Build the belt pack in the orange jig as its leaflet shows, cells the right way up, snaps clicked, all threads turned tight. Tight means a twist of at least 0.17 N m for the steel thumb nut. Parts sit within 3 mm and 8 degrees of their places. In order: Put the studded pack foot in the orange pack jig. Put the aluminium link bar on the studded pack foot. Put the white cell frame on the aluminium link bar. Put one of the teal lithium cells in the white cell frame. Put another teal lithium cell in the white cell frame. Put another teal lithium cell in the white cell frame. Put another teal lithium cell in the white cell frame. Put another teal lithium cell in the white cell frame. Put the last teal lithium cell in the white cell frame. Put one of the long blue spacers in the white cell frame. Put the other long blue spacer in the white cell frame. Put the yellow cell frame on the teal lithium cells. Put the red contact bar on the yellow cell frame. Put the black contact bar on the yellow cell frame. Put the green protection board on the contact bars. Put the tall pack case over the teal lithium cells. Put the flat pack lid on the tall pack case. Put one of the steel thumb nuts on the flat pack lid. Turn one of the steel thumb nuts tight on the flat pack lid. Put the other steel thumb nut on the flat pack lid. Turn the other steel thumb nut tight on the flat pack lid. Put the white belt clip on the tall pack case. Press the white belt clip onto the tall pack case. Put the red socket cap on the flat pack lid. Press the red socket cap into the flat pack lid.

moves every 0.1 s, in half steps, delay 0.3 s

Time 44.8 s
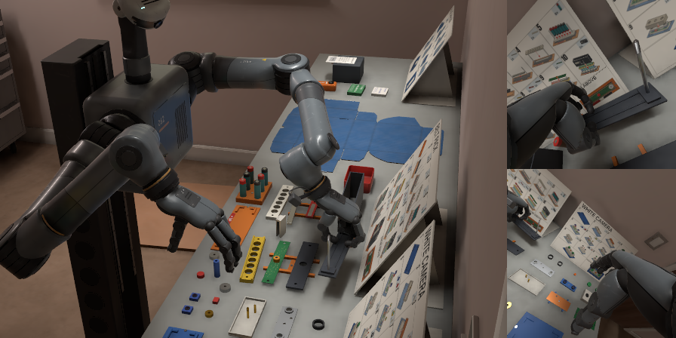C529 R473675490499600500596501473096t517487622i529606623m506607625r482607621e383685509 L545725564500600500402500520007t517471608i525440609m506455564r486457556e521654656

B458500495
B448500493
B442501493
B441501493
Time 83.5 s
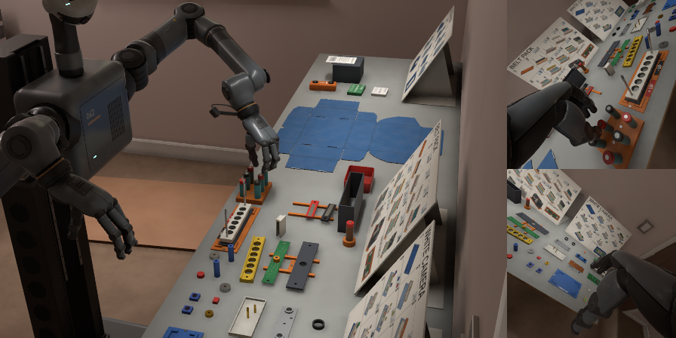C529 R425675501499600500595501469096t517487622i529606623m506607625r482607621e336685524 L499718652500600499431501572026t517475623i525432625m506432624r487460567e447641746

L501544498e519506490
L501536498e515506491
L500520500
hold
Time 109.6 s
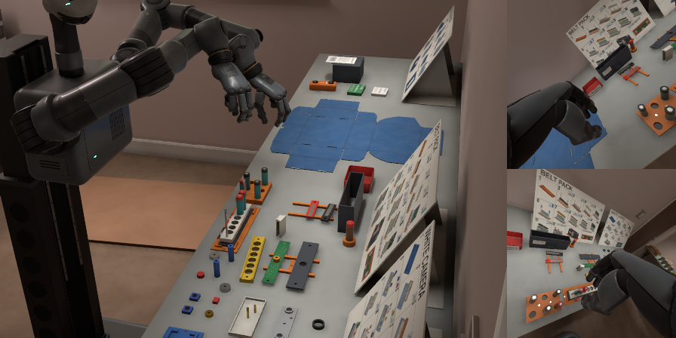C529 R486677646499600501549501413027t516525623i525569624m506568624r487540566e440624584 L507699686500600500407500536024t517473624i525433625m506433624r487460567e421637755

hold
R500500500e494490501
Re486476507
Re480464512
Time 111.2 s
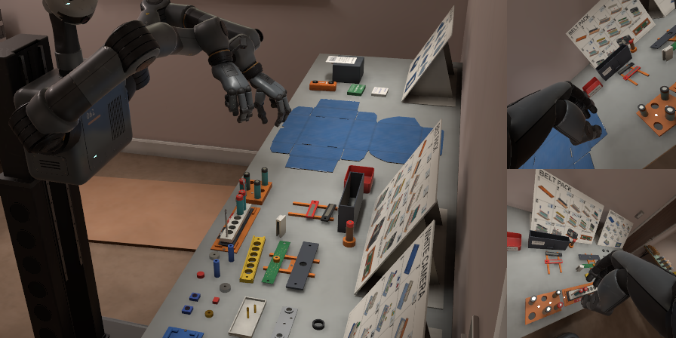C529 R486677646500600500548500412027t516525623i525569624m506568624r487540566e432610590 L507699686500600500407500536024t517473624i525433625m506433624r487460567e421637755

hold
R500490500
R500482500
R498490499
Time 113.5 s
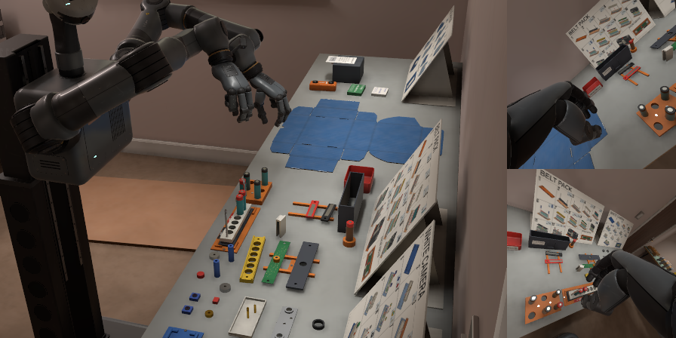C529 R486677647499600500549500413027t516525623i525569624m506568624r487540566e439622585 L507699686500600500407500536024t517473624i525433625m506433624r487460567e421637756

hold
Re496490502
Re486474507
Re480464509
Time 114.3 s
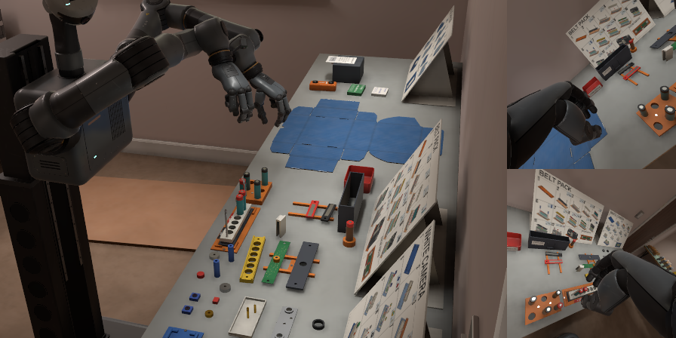C529 R486677646500600500548500413027t516525623i525569624m506568624r487540566e437619586 L507699686500600500407500536024t517473624i525433625m506433624r487460567e421637755

Re505508497
Re513524490
Re519534490
hold
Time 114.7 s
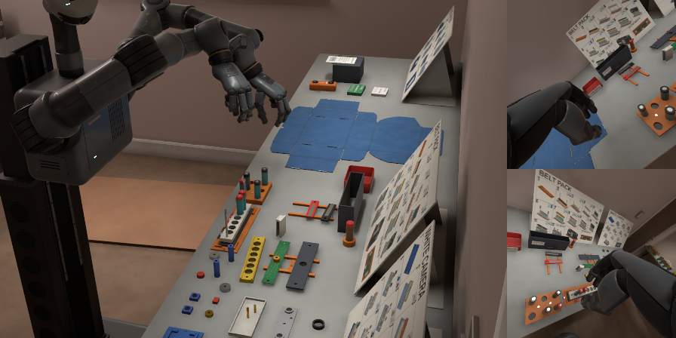C529 R486677646500600500548500413027t516525623i525569624m506568624r487540566e437618586 L507699686500600500407500536024t517473624i525433625m506433624r487460567e421637755

hold
hold
R497490500
R498482499e490482502
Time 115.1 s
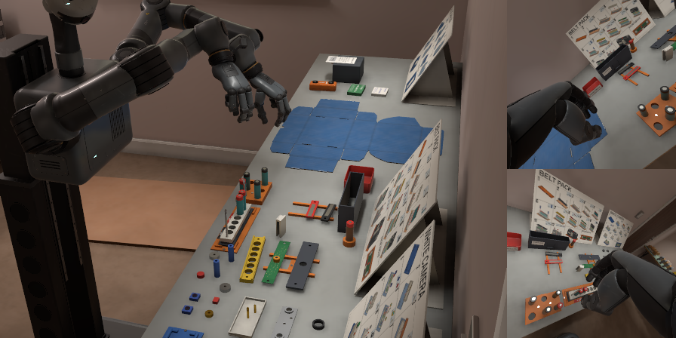C529 R486677646500600500548500413027t516525623i525569624m506568624r487540566e440623584 L507699686500600500407500536024t517473624i525433625m506433624r487460567e421637756

R501490498e489480504
R500502500e492486504
Re495492503
R500502500
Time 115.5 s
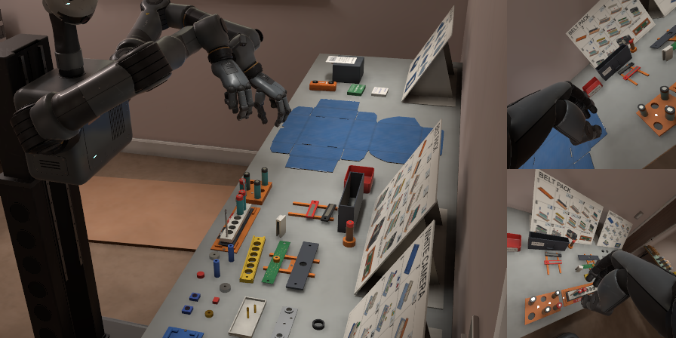C529 R486675646500600500548500413027t516525623i525569624m506568624r487540566e439621585 L507699686500600500407500536024t517473624i525433625m506433624r487460567e421637755

hold
hold
hold
R500502500
R500506500e505510497
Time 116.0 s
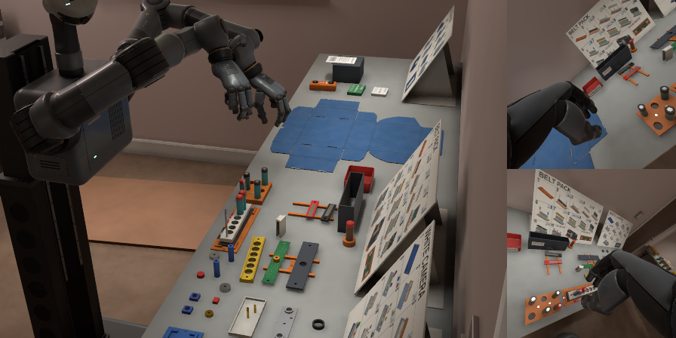C529 R486676646500600500548500413027t516525623i525569624m506568624r487540566e438619585 L507699686500600500407500536024t517473624i525433625m506433624r487460567e421637756

R500508500e508514496
Re505510497
R498502499
hold
hold
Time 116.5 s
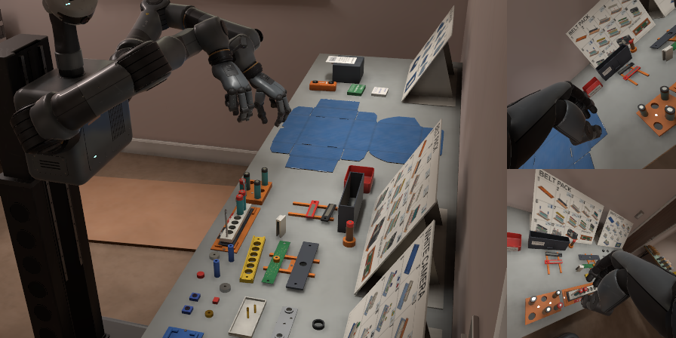C529 R486677646500600500548500413027t516525623i525569624m506568624r487540566e439621585 L507699686500600500407500536024t517473624i525433625m506433624r487460567e421637756

hold
Re508516496
Re516534493
Re518538494
hold
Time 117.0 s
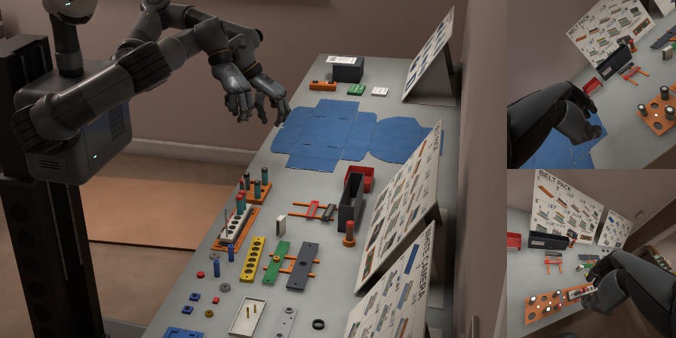C529 R486677646500600500548500413027t516525623i525569624m506568624r487540566e439621585 L507699686500600500407500536024t517473624i525433625m506433624r487460567e421637756

hold
hold
hold
R500500500e494488501
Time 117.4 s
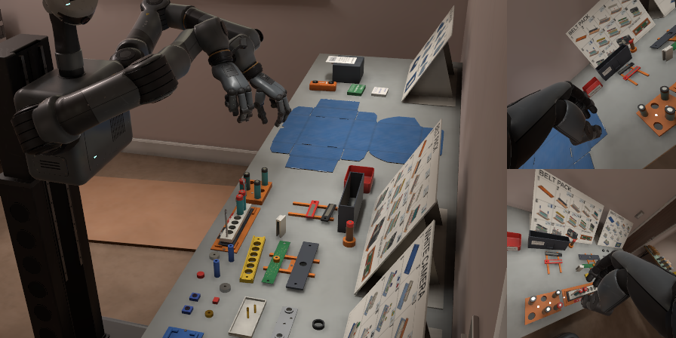C529 R486677646500600500549500413027t516525623i525569624m506568624r487540566e442627583 L507699686500600500407500536024t517473624i525433625m506433624r487460567e421637756

Re486470504
Re481462508
hold
hold
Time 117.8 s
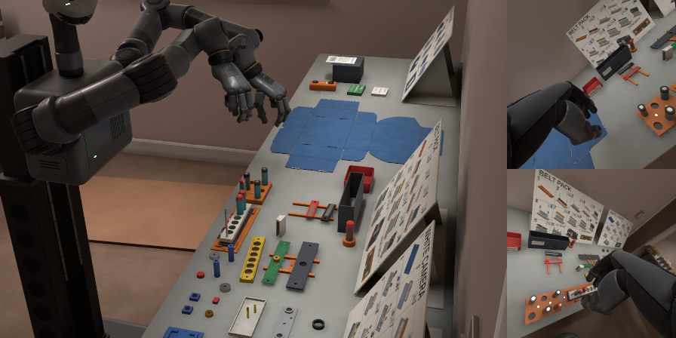C529 R486677646500600500549500413027t516525623i525569624m506568624r487540566e441627584 L507699686500600500407500536024t517473624i525433625m506433624r487460567e421637756

hold
L501498498
L500486500
L500476500
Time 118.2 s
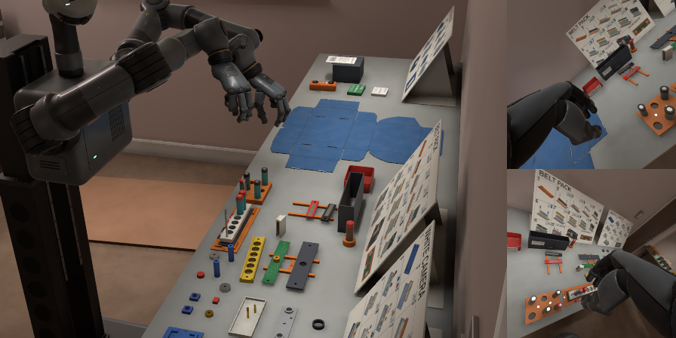C529 R486677647500600500548500413027t516525623i525569624m506568624r487540566e439622585 L507699686500600500407500536024t517473624i525433625m506433624r487460567e421637756

hold
L498500499
hold
hold
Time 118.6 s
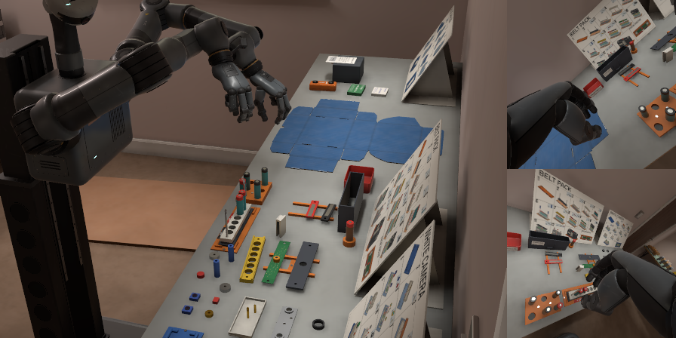C529 R486677646500600500548500413027t516525623i525569624m506568624r487540566e439622585 L507697686500600500407500536024t517473624i525433625m506433624r487460567e421637756

hold
L500500500
hold
hold
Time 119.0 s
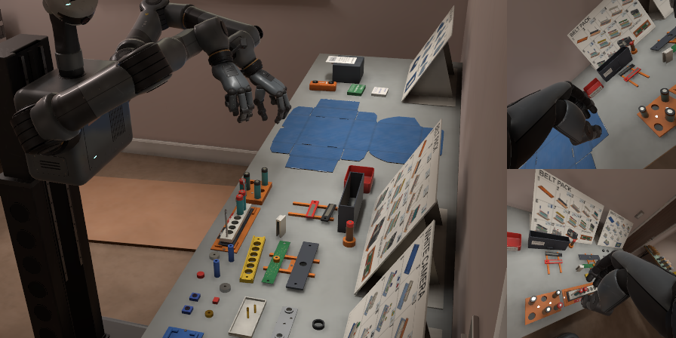C529 R486677646500600500548500413027t516525623i525569624m506568624r487540566e439622585 L507697686500600500407500536024t517473624i525433625m506433624r487460567e421637756

L511500512502492501500
R500502500 L522500526500484500500
R500520500e496490505 L537500540500476500500
R500542500e492484509 L548500552500468500500
R499566502e492486516 L554500560501464498500
R500586500e502504517 L557498563501462498500
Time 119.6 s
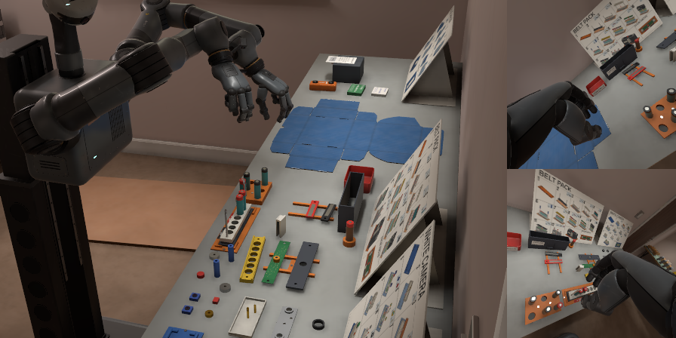C529 R486677646500600500548500413027t516525623i525569624m506568624r487540566e439622585 L509697688500600500405500531024t517473624i525433625m506433624r487460567e422637755

R501598498e513524513 L554498560500462500500
R501604498e518540512 L551500555500466500500
R500600500e518544512 L538500542501474498500
R499590502e517542514 L526498529501482498500
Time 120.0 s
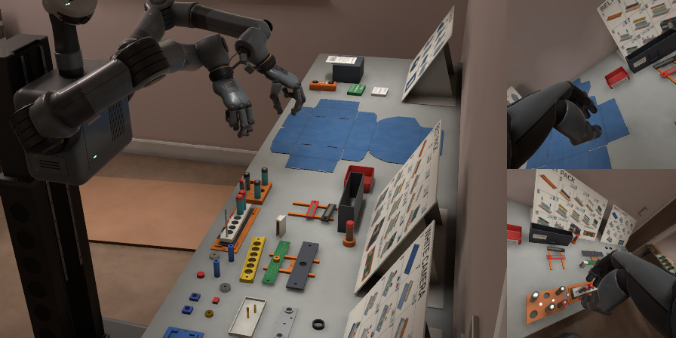C529 R486690647500600500548500413027t516525623i525569624m506568624r487540566e438620588 L521697700500600500400500506024t517473624i525433625m506433624r487460567e425636755

R498568499 L511498515
R498548499e513534500
R500524500e508524496
L500500497
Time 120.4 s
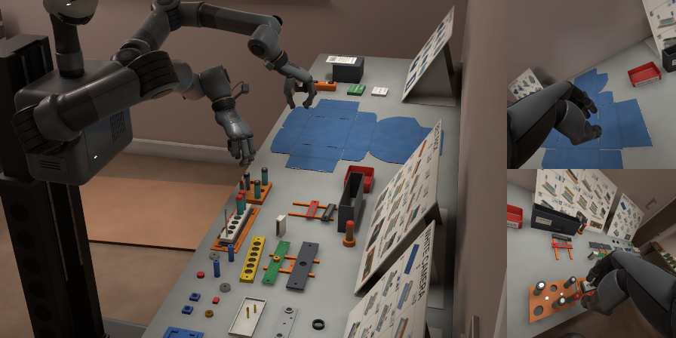C529 R486712647500600500548500413027t516525623i525569624m506568624r487540566e442629591 L529697710500600500401500486024t517473624i525433625m506433624r487460567e430637753

L501498498500498500500
L500498500
hold
R498500499
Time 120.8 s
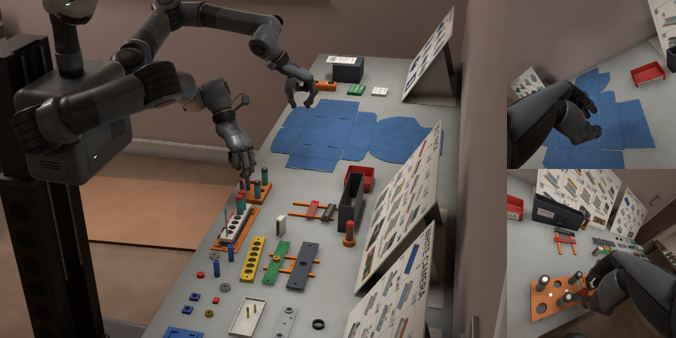C529 R486718646500600500548500413027t516525623i525569624m506568624r487540566e444634591 L530697710500600500401500485024t517473624i525433625m506433624r487460567e430637753

hold
hold
R501510496
R501522493
R499532494
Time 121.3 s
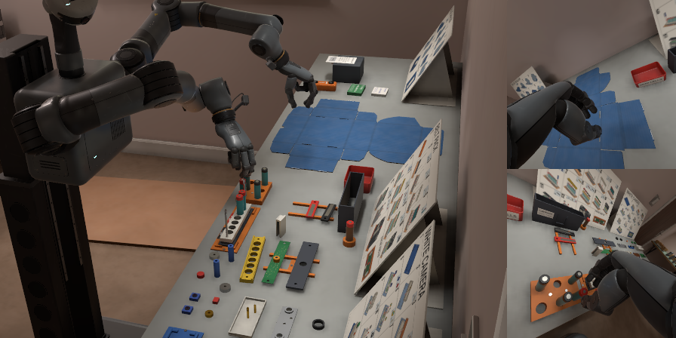C529 R486718646500600500548500413027t516525623i525569624m506568624r487540566e444634591 L530697710500600500401500484024t517473624i525433625m506433624r487460567e430637753

R498534496
R500530497
R500522500
hold
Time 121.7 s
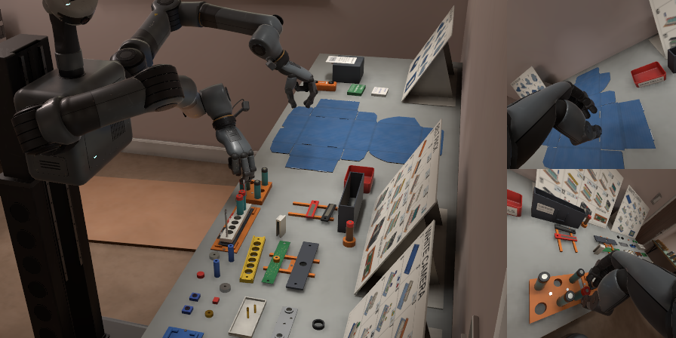C529 R486723645500600500548500413027t516525623i525569624m506568624r487540566e444636591 L530697710500600500401500484024t517473624i525433625m506433624r487460567e430637753

hold
R498500499t500503500i500498500m500498500
Rt500505500i500496500m500496500
Rm500496500
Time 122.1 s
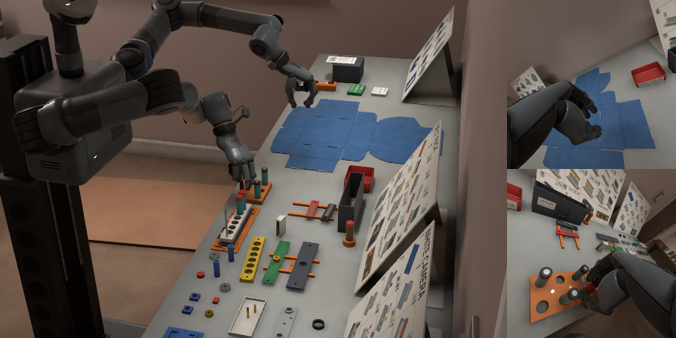C529 R486727645500600500548500413027t516525623i525569624m506568624r487540566e445638591 L530697710500600500401500484024t517473624i525433625m506433624r487460567e430637753

Rt500504500i500496500m500496500
Rt500504500i500496500m500496500
Ri500496500m500496500
Rt500504500i500496500m500495500
Rt500499500i500501500m500495500
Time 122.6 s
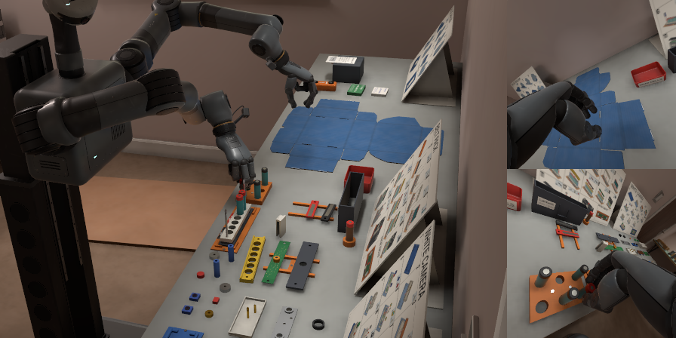C529 R486727645500600500548500413018t516530623i525565624m506564624r487540566e445638591 L530697710500600500401500484024t517473624i525433625m506433624r487460567e430637753

Ri500501500m500495500
Rt501504499i500497499m500499499
Rt501511498i500494499m500499499r500501498
R500500500t501510498i500495499m500500499r500500497
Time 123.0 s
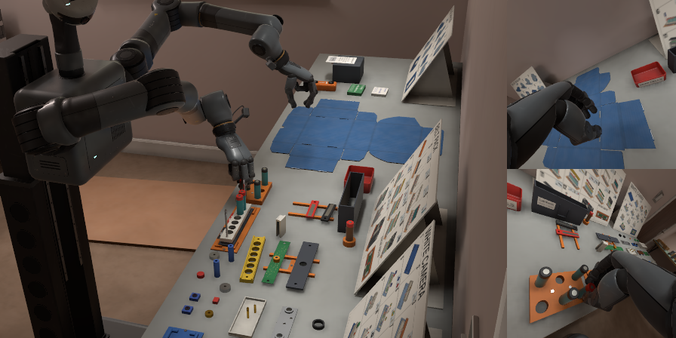C529 R486727645500600500548500413013t516531624i525562625m506559625r487540566e445638591 L530697710500600500401500484024t517473624i525433625m506433624r487460567e430637753

R500496500t501509498i500495499m500498499
R500482500t501509497i499493498m500497498r500500497
R500464500t502510497r500500497
R500442500t502511497i499491498m500496499r500500497
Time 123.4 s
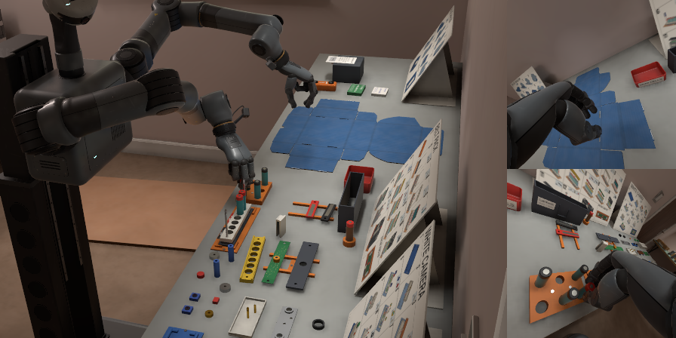C529 R486727645500600500548500413010t516533623i525562625m506558624r487540565e445638591 L530697710500600500401500484024t517473624i525433625m506433624r487460567e430637753

R498424499r500500497e488458490
R499412494i499491497
R498412490498496499500t502512496i499491497m500496498r500501497
R498426477499490502500t502514496i499490497
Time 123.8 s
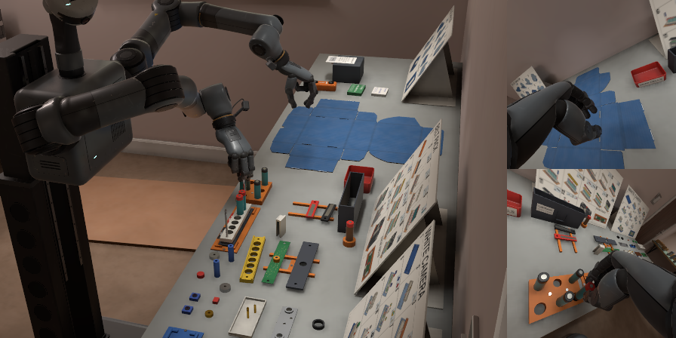C529 R486720645500600500548500413009t516534623i525562625m506557624r487540561e444635590 L530697710500600500401500484024t517473624i525433625m506433624r487460567e430637753

R498446462499486502500t502515495i499490497m500496498
R496468442500480500500r500501499
R493482427500472500500
R491494413500466500500i499489496r500502499e466478400
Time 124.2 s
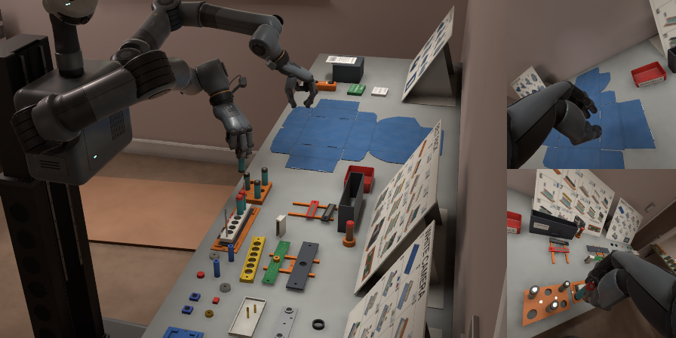C529 R486702643500600500551500414009t516534623i525562625m506556624r487541558e441625584 L530697710500600500401500484024t517473624i525433625m506433624r487460567e430637753

R491500407500466500500
R490504417500470500500
R494512435499476502500
R497526456499482502500
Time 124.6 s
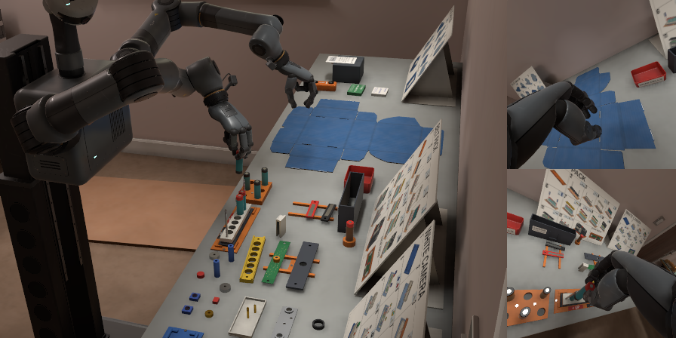C529 R485697631500600500565500424009t516534623i525562625m506557624r487542557e435620566 L530697710500600500401500484024t517473624i525433625m506433624r487460567e430637753

R499544473500490500500
R500564487500496500500e511526493
R500578497e524532509
R500570500e524532509 L500500500
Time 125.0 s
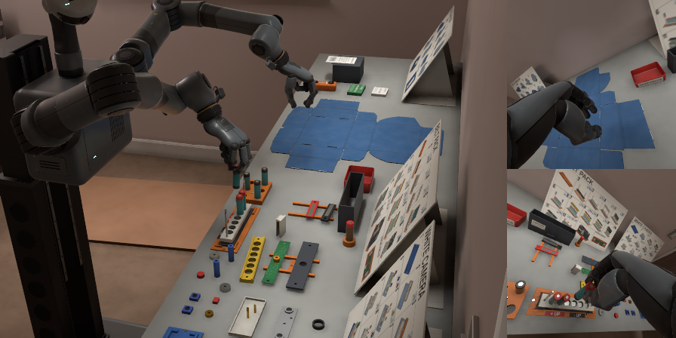C529 R483700614500600500580500440009t516534623i525562625m506557624r486543556e428621550 L530697710500600500401500484024t517473624i525433625m506433624r487460567e430637753

R500550500e518524507
R500526500
hold
hold
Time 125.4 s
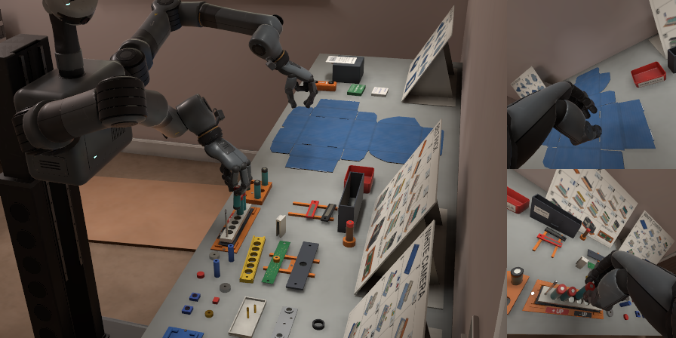C529 R483715612499600500581500441009t516534623i525562625m506557624r486543556e432628550 L530697710500600500401500484024t517473624i525433625m506433624r487460567e430637753

hold
hold
hold
R496504499501500496500
R494508498502498491500
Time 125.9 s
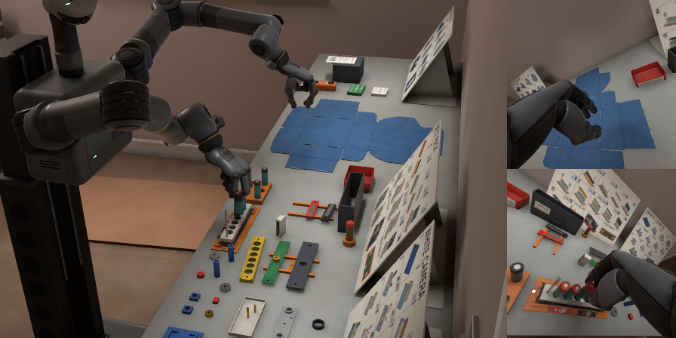C529 R483718612499600500581500441009t516534623i525562625m506557624r486543556e433629550 L530697710500600500401500484024t517473624i525433625m506433624r487460567e430637753

R494510498502498491500
R496508499504500493500
R497510500
R498512499
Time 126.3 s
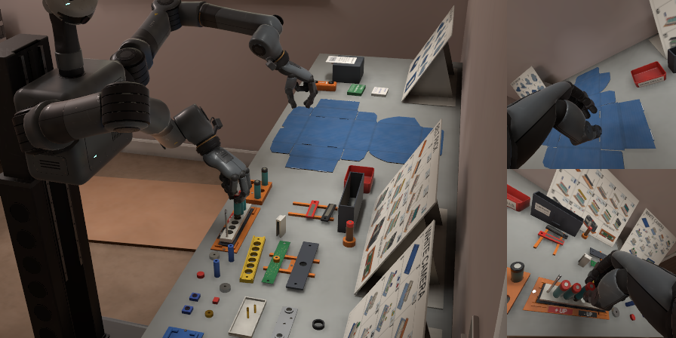C529 R482719612503600501581498442009t516534623i525562625m506557624r486543556e433630550 L530697710500600500401500484024t517473624i525433625m506433624r487460567e430637753

R500516500
R500516500
hold
hold
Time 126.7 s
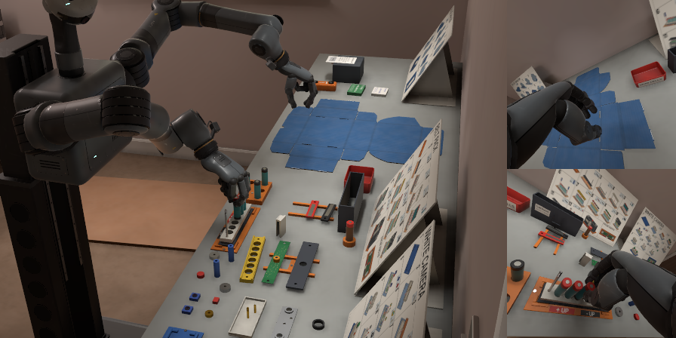C529 R482722612506600502581496442009t516534623i525562625m506557624r486543556e433631549 L530697710500600500401500484024t517473624i525433625m506433624r487460567e430637753

hold
hold
hold
Rt501507498i500494498m500499499
Rt501500500i500499500m500499500
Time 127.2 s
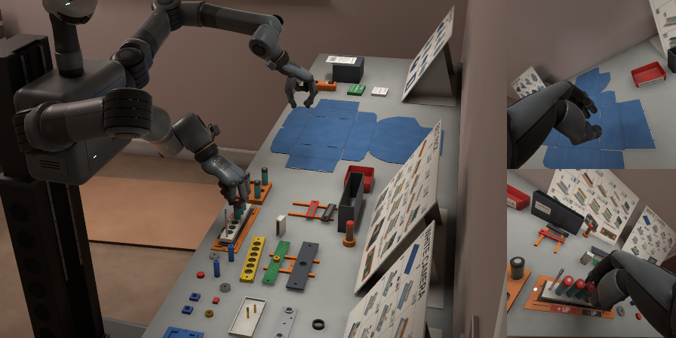C529 R482723612506600502581496442009t516534623i525562625m506557624r486543556e434633549 L530697710500600500401500484024t517473624i525433625m506433624r487460567e430637753

Rt500499500i500501500m500501500
Rt500499500i500502500m500502500
Rt500498500i500502500m500503500
R500496500t500498500i500503500m500503500
R500480500t500494500i500505500m500508501r500498504
R500462500t500498500i500500499m500504501r500497506
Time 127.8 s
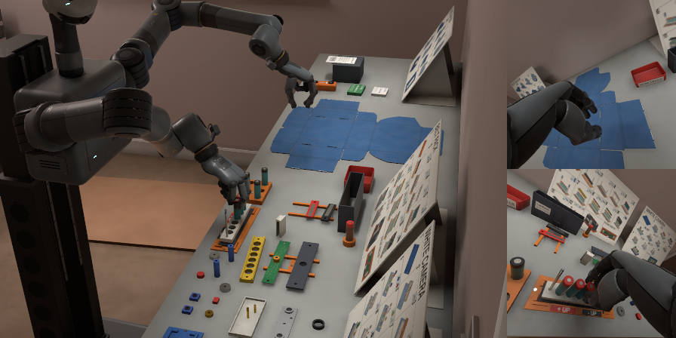C529 R482723612506600502581496442012t516532624i525564625m506558624r486543556e434633549 L530697710500600500401500484024t517473624i525433625m506433624r487460567e430637753

R498452499t500495500i500502499m500507500r500498507e483468496
R499450502m500504500r500499506
R504458511500496500500i500502500r500500504
R509474523499492502500r500500503
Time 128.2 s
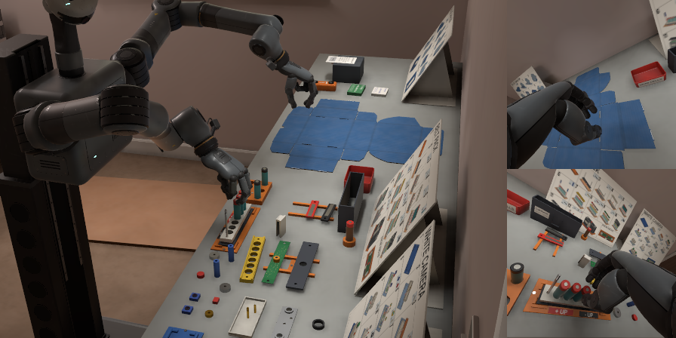C529 R482718612506600502581496442021t516528624i525567625m506564625r487541561e433631548 L530697710500600500401500484024t517473624i525433625m506433624r487460567e430637753

R518490541497488503500t501500500
R527496558497482503500
R536500576497476503500e529506553
R540500587497472503500e532508562
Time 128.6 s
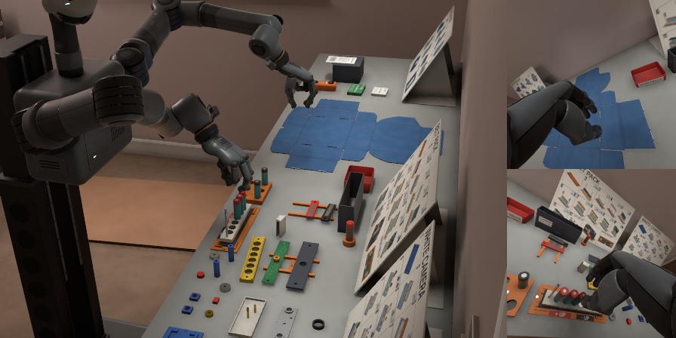C529 R483711615505600502583497445027t516525624i525568624m506568624r487540566e431626549 L530697710500600500401500484024t517473624i525433625m506433624r487460567e430637753

R537500584499474504500e527510558
R531504572499478504500
R524514553499482502500
R516524534500488500500
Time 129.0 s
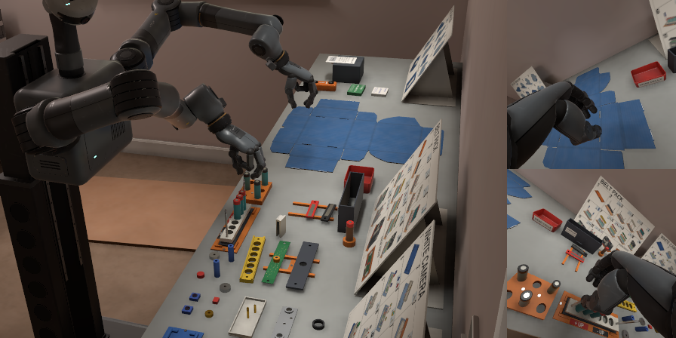C529 R491711632502600500592498461027t517525624i525569624m506568625r487540567e437627560 L530697710500600500401500484024t517473624i525433625m506433624r487460567e430637753

R509532518500494500500
R504534508
R502522501
hold
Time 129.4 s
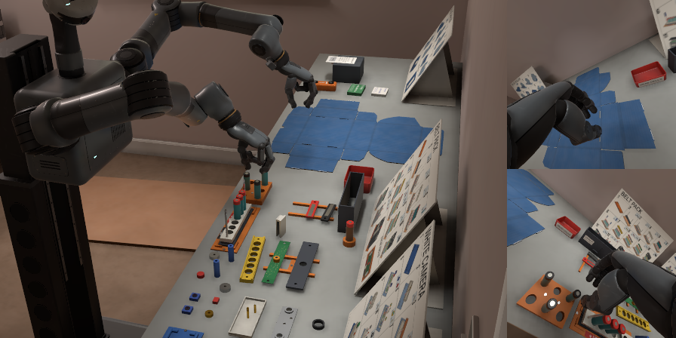C529 R495713641500600499596500471027t517525624i525569624m506568625r487540567e441631569 L530697710500600500401500484024t517473624i525433625m506433624r487460567e430637753

hold
hold
hold
R500520500502498501500
R498538499e506516505
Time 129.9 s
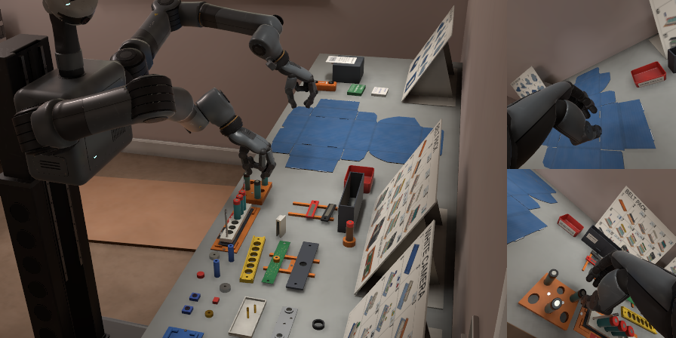C529 R496718642500600499596500472027t517525624i525569624m506568625r487540567e443634570 L530697710500600500401500484024t517473624i525433625m506433624r487460567e430637753

R498544499
R501534498
R500520500
R500506500
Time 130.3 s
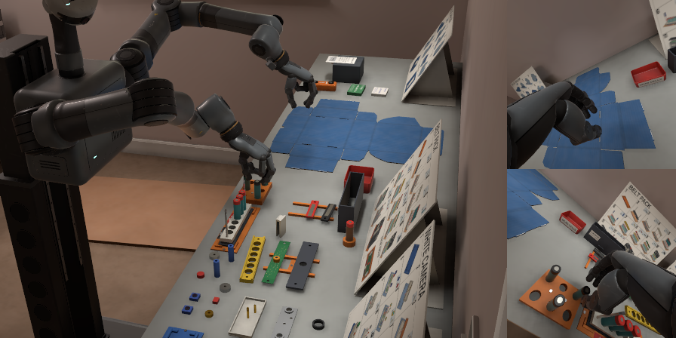C529 R496723642499600500596501473027t517525624i525569624m506568625r487540567e443636571 L530697710500600500401500484024t517473624i525433625m506433624r487460567e430637753

hold
Rt500503500i500498500m500497500
Rt500505500i500496500m500495500
Ri500496500m500495500
Rt500504500i500496500m500495500
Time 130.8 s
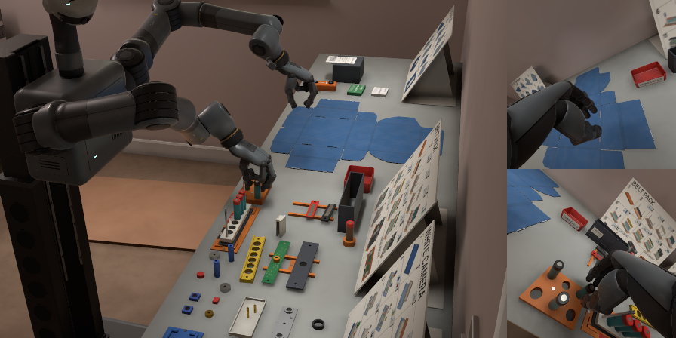C529 R496727642500600500596500473027t517525624i525569624m506568625r487540567e444638571 L530697710500600500401500484024t517473624i525433625m506433624r487460567e430637753

Rt500504500i500496500m500495500
Rt500504500i500496500m500495500
Rt500504500i500495500m500495500
Rt500501500i500499500m500499500
